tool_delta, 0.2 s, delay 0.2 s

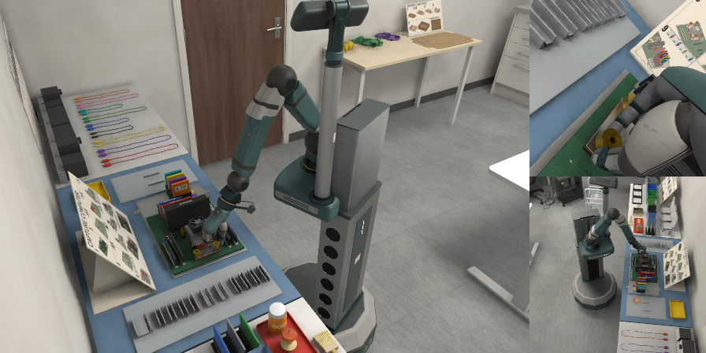R -174 1012 1063, 0 100 0, -80 0 -60, 10, tips 16 28 125, 15 64 126, 6 44 74. Base. Camera 1064, 0 57 82, 100 1 0

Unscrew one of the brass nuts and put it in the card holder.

R500498500500500500490t497505498i500498500m500500500 B500500500
